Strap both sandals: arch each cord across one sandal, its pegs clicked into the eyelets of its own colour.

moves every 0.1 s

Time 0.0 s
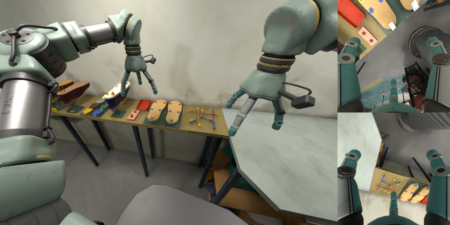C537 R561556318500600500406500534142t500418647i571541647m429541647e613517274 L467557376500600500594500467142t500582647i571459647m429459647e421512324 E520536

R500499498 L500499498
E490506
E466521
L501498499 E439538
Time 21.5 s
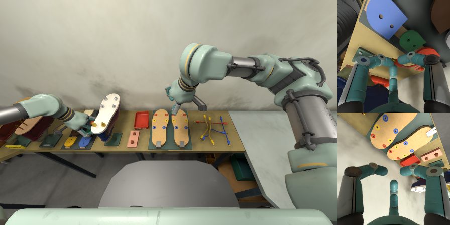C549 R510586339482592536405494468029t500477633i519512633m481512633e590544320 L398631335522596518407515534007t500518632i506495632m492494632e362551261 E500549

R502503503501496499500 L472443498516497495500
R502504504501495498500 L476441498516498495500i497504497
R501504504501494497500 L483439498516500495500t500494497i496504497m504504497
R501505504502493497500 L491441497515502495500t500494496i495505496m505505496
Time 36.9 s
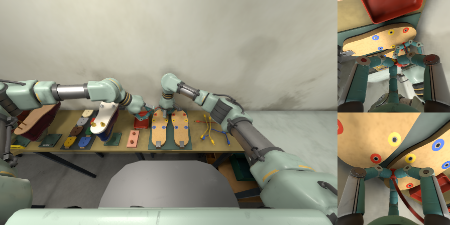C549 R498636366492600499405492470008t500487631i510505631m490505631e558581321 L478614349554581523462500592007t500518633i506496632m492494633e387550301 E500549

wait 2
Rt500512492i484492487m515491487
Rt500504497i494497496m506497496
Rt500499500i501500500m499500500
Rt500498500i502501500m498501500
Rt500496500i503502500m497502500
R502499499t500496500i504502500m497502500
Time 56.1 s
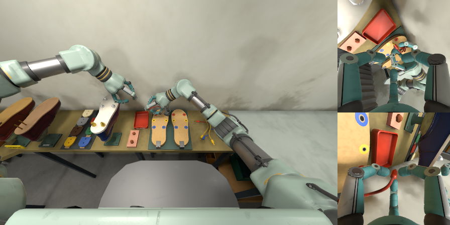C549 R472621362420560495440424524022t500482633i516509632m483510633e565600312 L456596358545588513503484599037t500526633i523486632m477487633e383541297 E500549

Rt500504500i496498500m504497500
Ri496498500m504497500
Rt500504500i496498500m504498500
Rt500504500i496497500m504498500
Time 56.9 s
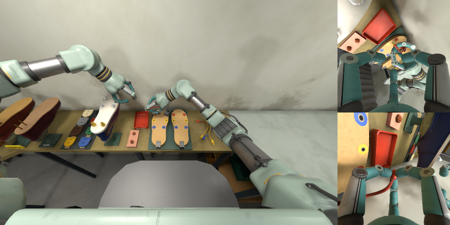C549 R472621361420560494441423524009t500487633i511506633m489506633e564600312 L456596358545588513503484599037t500526633i523486632m477487633e383541297 E500549

Rt500517487i479488480m521488479
Rt500515489m521489481
Ri480489481
hold
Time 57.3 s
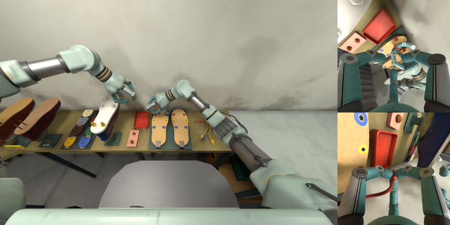C549 R472621361420560494441423524007t500489631i510506632m490506632e564600312 L456596358545588513503484599037t500526633i523486632m477487633e383541297 E500549

hold
R502498499502499493500
R503499500503497485500
R505499502504496480500
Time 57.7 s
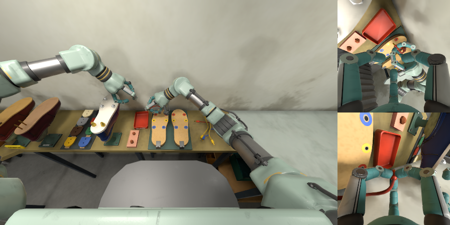C549 R473621362427569494432430520007t500489631i510506632m490506632e564597314 L456596358545588513503484599037t500526633i523486632m477487633e383541297 E500549

R506501502504495479500
R507502502505496479500
R508502502505496479500
R509503503505496479500
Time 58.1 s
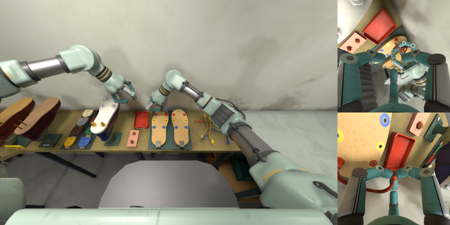C549 R476623363448586495415449513007t500489631i510506632m490506632e559587319 L456596358545588513503484599037t500526633i523486632m477487633e384541297 E500549

R509503503504495479500
R509504503504495479500
R508505503504496479500
R508506502505496479500
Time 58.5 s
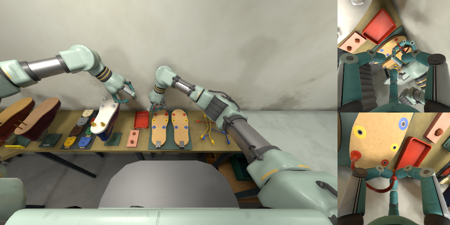C549 R479625365473596498404473505007t500489631i510506632m490506632e552578322 L456596358545588513503484599037t500526633i523486632m477487633e384541297 E500549

R507506501505496479500
R506508501505496479500
R504509501504496481500
R503507500503497487500
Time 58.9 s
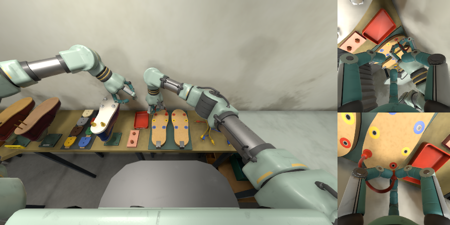C549 R482629366498600502400498499007t500489631i510506632m490506632e541573322 L456596358545588513503484599037t500526633i523486632m477487633e384541297 E500549

R502502499
hold
hold
Rt500514490i479489480m521488480
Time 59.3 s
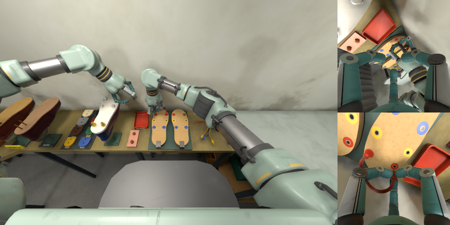C549 R482630366501600503400501499007t500489631i510506632m490506632e539572322 L456596358545588513503484599037t500526633i523486632m477487633e384541297 E500549

hold
hold
hold
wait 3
R501503498
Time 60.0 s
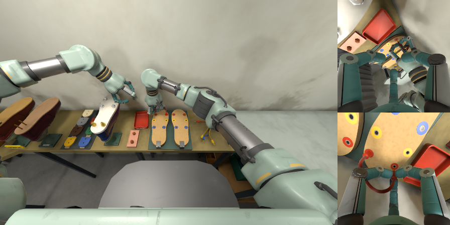C549 R482630366501600503400501499007t500489631i510506632m490506632e539572322 L456596358545588513503484599037t500526633i523486632m477487633e384541297 E500549

R501508498501500501500
R501510497
R501509498
R502508498
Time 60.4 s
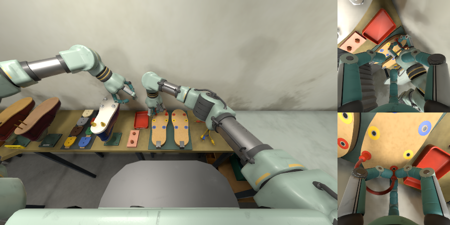C549 R482633366500600504400500499007t500489631i510506632m490506632e539575321 L456596358545588513503484599037t500526633i523486632m477487633e384541297 E500549

R501507498t500515489i479488481
R502506498
hold
R502503498
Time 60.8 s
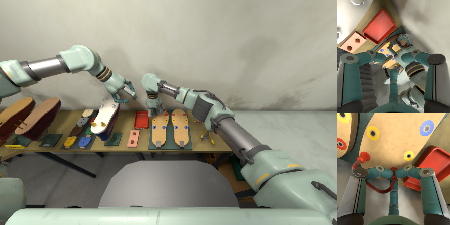C549 R482635366501600504400501498007t500489631i510506632m490506632e538575321 L456596358545588513503484599037t500526633i523486632m477487633e384541297 E500549

hold
hold
hold
R502505498
R502508498
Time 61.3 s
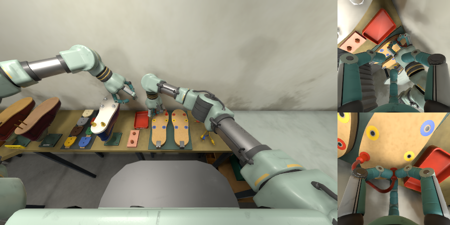C549 R482635366501600504400501498007t500489631i510506632m490507632e538576321 L456596358545588513503484599037t500526633i523486632m477487633e384541297 E500549

R502511498
R502513498
hold
hold
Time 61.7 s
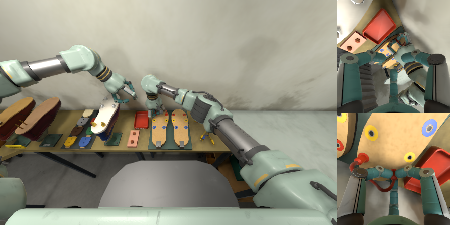C549 R481637367502600505400502498007t500489631i510506632m490506632e537576321 L456596359545588513503483599037t500526633i523486632m477487633e384541298 E500549

R502504498
R502500498
R502499498
hold
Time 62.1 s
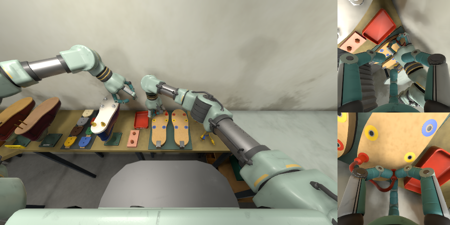C549 R482636366502600504400502498007t500489632i510506632m490506632e537576321 L456596359545588513503484599037t500526633i523486632m477487633e384541297 E500549

hold
R502498498
R502497498
hold
R502498498t500516488i479488480m521487480
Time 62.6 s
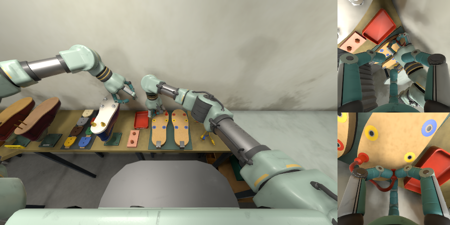C549 R482636366502600504400502498007t500489632i510506633m490506632e538576320 L456596358545588513503484599037t500526633i523486632m477487633e384541297 E500549

hold
hold
Rt500514489i481489482m519488482 Lt500497499m501501499
Rt500505495i490495491m510494491 Lt500495498i497502499m504502498
Rt500495499i503502498m497501498 Lt500497500i498501500m503502500
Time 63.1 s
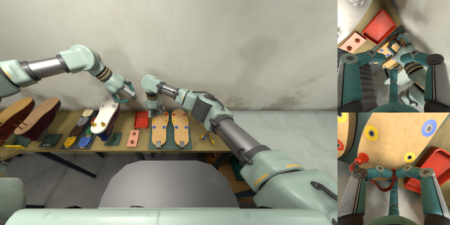C549 R482636366502600504400502498008t500489632i510506633m490506633e538576321 L456596358545588513503484599033t500523632i522487632m479488632e384541297 E500549

Rt500491501i508504500m493504500 Lt500499500m501501500
Rt500490501i509505500m492505500 Lt500498500i497502499m503502499
Rt500492501m493504501 Lt500500501i498501501m500500501
Rt500494501i503502501m497502501 Lt500500499i498501500m502501500
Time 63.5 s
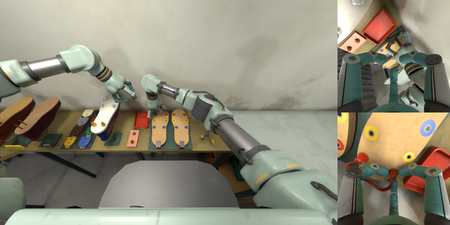C549 R482636366501600504400501498026t500479633i518510632m482511632e538576321 L456596358545588513503484599029t500522632i520488632m481489632e384541297 E500549

Lt500501500i500500501m499500501
R503500499500502502500i499500500m501499500 Lt500501500
R503500499500503501500t500499500
R502497498500505501500t500501500
